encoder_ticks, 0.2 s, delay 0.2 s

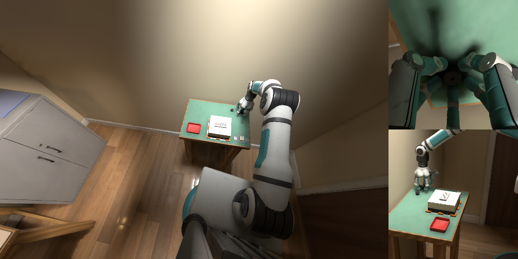R joints -4 65 63 0 52 -29, 741 46 16, 0 0 -100, 84 55 0, 34, tips 0 -26 146, 23 -8 146, 14 19 146, -14 19 146, -24 -8 146. Torso joints 704. Camera 8 208 834, 48 16 -86, 31 -95 0
2004,2784,2767,2047,2637,1713,34,0,-26,146,23,-8,146,14,19,146,-14,19,146,-24,-8,146,704

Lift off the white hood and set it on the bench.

2004,2779,2769,2047,2640,1713,38,0,-28,146,27,-9,147,17,23,147,-16,23,146,-27,-9,147,704
